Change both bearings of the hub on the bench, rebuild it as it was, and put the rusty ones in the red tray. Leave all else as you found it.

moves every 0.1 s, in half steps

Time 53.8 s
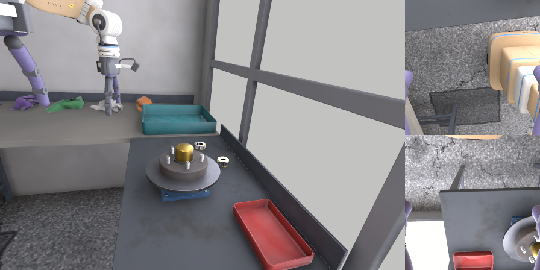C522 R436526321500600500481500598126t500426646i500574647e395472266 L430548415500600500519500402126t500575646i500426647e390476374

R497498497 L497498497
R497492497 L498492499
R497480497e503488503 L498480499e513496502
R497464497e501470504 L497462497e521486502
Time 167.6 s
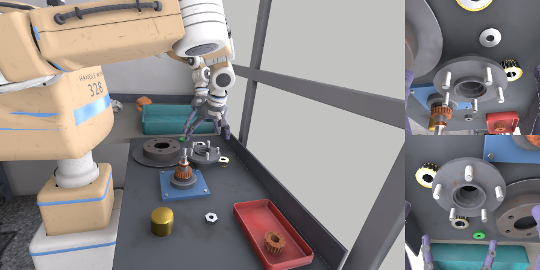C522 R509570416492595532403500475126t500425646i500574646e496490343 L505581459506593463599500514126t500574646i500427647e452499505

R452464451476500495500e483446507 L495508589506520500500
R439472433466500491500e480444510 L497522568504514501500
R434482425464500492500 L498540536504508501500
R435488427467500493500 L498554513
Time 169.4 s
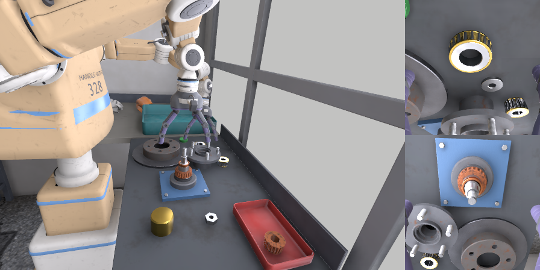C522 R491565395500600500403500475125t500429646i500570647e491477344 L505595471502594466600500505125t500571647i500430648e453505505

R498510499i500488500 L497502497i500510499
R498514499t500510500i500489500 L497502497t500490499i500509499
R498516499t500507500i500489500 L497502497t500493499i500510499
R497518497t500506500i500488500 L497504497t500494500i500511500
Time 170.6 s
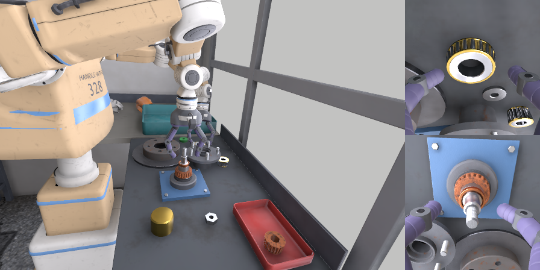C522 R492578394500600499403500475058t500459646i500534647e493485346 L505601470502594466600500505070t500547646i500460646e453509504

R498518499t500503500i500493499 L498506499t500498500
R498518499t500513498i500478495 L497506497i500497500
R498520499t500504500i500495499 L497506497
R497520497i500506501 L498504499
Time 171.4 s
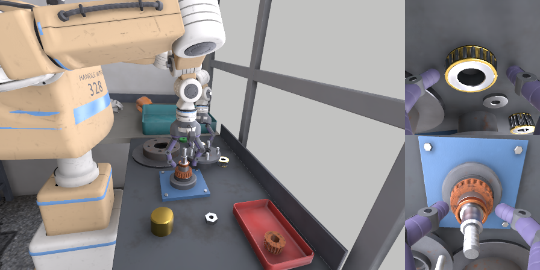C522 R491586395500600500403500475050t500467646i500533647e495491347 L505604470502594466600500505072t500545646i500456647e454511503

R498512499 L498498499
R499508498 L498498499
hold
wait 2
R496498501t500505500i500495500
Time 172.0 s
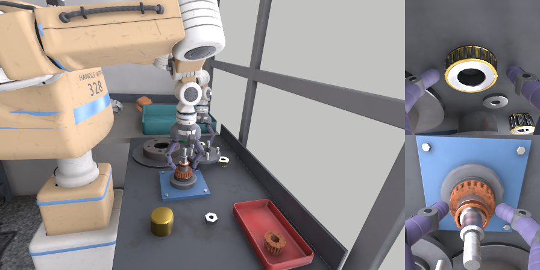C522 R492588395500600500403500475050t500466646i500533647e495492348 L505604470502594466600500505072t500545646i500456646e454511503

R497498503
R499498502t500505500i500495500
Rt500505500i500495500 Li500499500
Rt500505500i500495500
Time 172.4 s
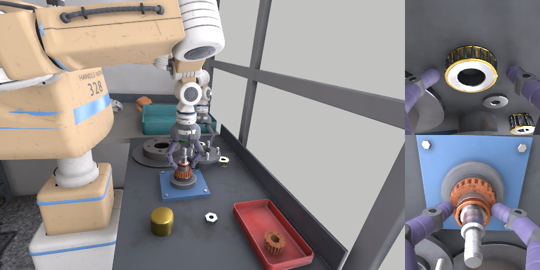C522 R492588395500600500403500475039t500472646i500528647e495492348 L505604470502594466600500505072t500545646i500456646e454511503

Rt500505500i500495500
Rt500505500i500495500
Rt500505499i500492498
Rt500517494i500475490
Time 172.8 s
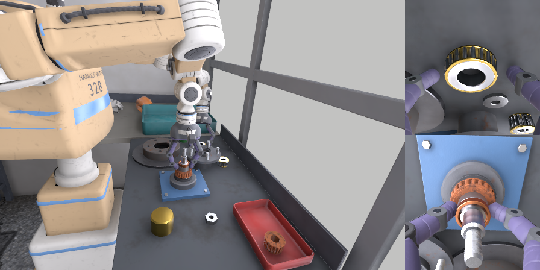C522 R492588395500600500403500475031t500476646i500524647e495492348 L505604470502594466600500505072t500545646i500456646e454511503

Rt500527487i500460479
Rt500531485i500456475
R498496499t500531485i500456475
R498492501t500528487i500459478 Li500499501
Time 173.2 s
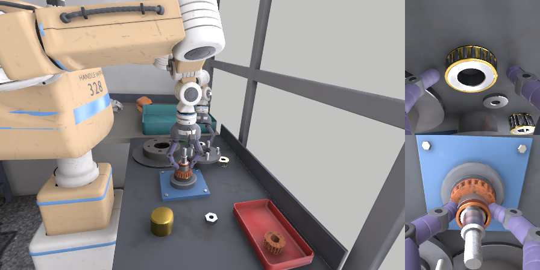C522 R492588395500600500403500475028t500478645i500522646e495492348 L505604470502594466600500505072t500545646i500456646e454511503

R498484501t500522491i500467485
R496470501t500516494i500475490
R496458499t500518493i500471488
R498444499t500522491i500467485e491458490 Li500499500
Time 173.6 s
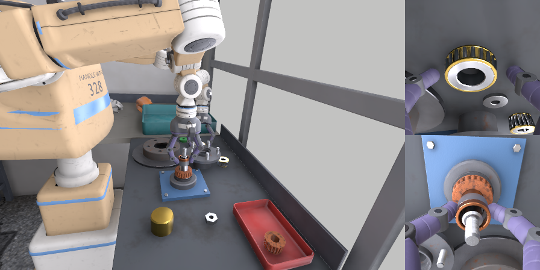C522 R491582395500600500403500475028t500478645i500523646e494489347 L505603470502594466600500505072t500545646i500456647e454511503

R498434501t500525489i500463482
R498430499t500519493i500471488
R499432498500498500500t500515495i500476491
R513442496500496500500t500519493i500472488
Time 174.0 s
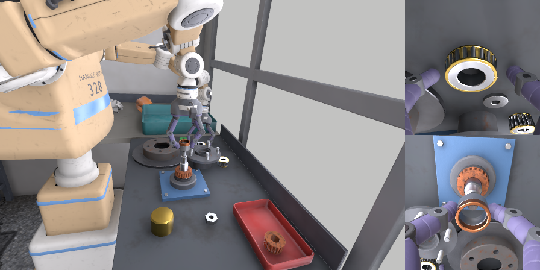C522 R492568395501600500403501474028t500478646i500523646e492480345 L505603470502594466600500505072t500545646i500456647e454511503

R527456494500492500500t500522491i500467485
R537480491500490500500t500525489i500463482
R545502489500488500500t500528487i500460479 Li500498500
R559528489500482500500t500531485i500457475
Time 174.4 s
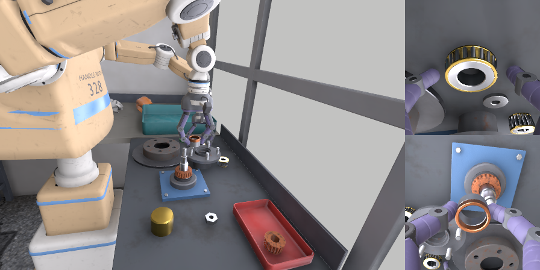C522 R501566394500600500406500467028t500478645i500522646e491477343 L505603470502594466600500505072t500545646i500456647e454511503

R568548489500476500500
R569568486500472500500
R567580487499470498500
R563584488501472498500
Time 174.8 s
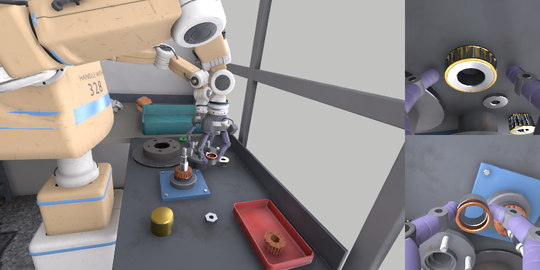C522 R515580392499600499414499449027t500478645i500522646e494486346 L505604470502594466600500505073t500545646i500456647e454511503

R559584489501472498500
R551576489501474498500
R538562493501478498500
R524550495501486498500 Li500499500
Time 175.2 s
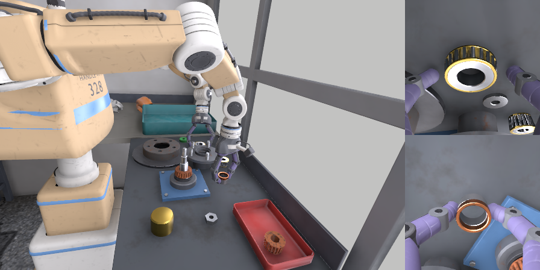C522 R525595390499600500424499435027t500478645i500522646e495497351 L505604470502594466600500505073t500545646i500456647e454511503

R513544496e502548514
R505538496e502552508
R501532496t500528487i500459478 Li500500499
R497518497t500522491i500467485
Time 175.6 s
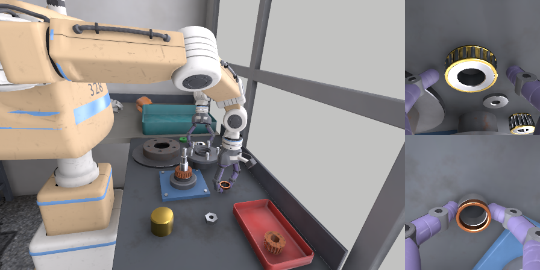C522 R527603390500600500425500434027t500478645i500522646e495506352 L505604470502594466600500505073t500545646i500456646e454511503

Rt500516494i500476490
Rt500514495i500479492
Li500500501
Rt500511497i500483495
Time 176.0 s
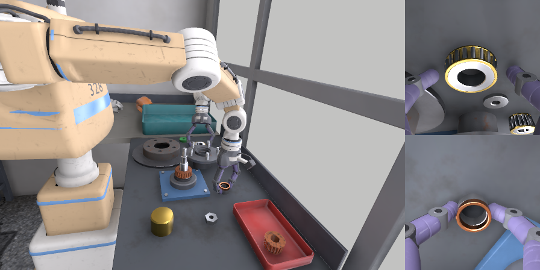C522 R526604390500600500425500434028t500478645i500523646e495506352 L505604470502594466600500505073t500545646i500456646e454511503

Rt500504499i500494499
R497496497t500499500i500501500
Rt500497500i500503500
R499494498t500496500i500504500
R498480499t500483500i500517500
R495458497500502500500t500480500i500519500 Li500501500
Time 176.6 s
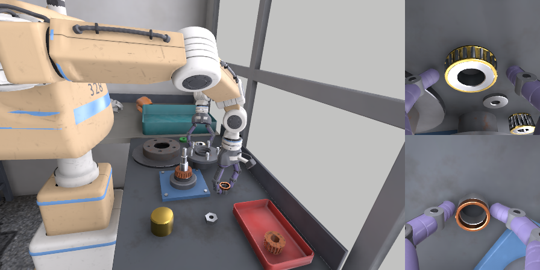C522 R527602390500600500425500434042t500471646i500529647e495505352 L505604470502594466600500505073t500545646i500456647e454511503

R487430498500506500500t500485500i500515500
R475410501500510500500
R457402504500518500500
R442404507501526502500
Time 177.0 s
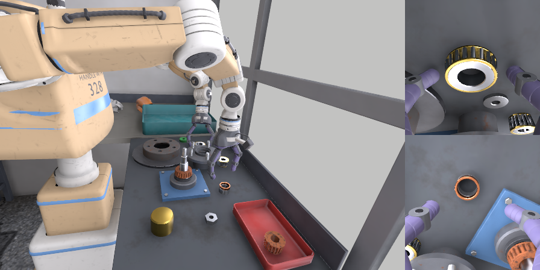C522 R522586391501600500420501440071t500456646i500543647e496494347 L505604470502594466600500505072t500545646i500456646e454511503

R431408508499532502500e488438487
R426416509499534502500e481434493
R410434512499534502500e479438498
R398456513499532502500e484460501
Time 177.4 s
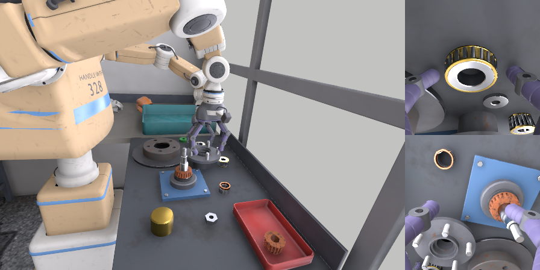C522 R507569393501600500408501460071t500456646i500544647e492481343 L505604470502594466600500505072t500545646i500456646e454511503

R406488513501526502500e494490508
R424514510501522502500e502512514
R454536505
R477552500
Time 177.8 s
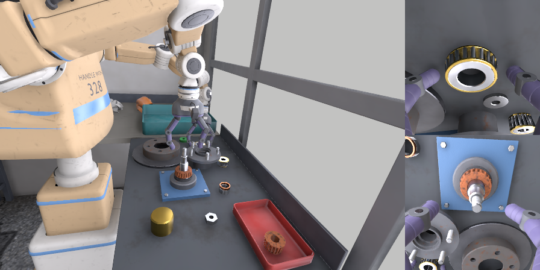C522 R492571395501600500403501474071t500456646i500544647e492481345 L505604470502594466600500505072t500545646i500456646e454511503

R491558498 Li500499500
R497558497500502500500
R498558499
R498556499500500500500
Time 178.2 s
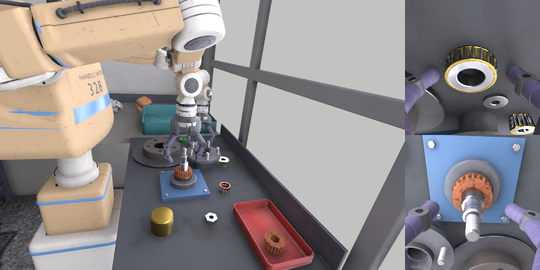C522 R491584395500600500403500475071t500456646i500544647e494489347 L505604470502594466600500505072t500545646i500456646e454511503

R498550499
R499540498
R499522498 Li500500501
hold
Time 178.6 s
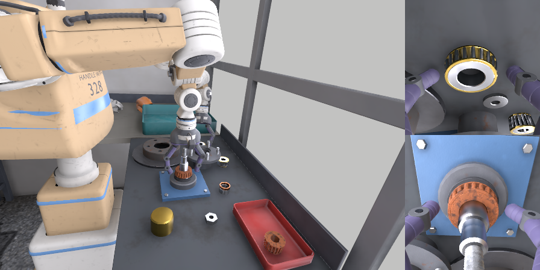C522 R492592395500600500403500475071t500456646i500544647e495496349 L505604470502594466600500505072t500545646i500456646e454511503

hold
hold
R496498499t500505500i500495500 Lt500495500i500504500
hold
Rt500505500i500495500 Lt500495500i500505500
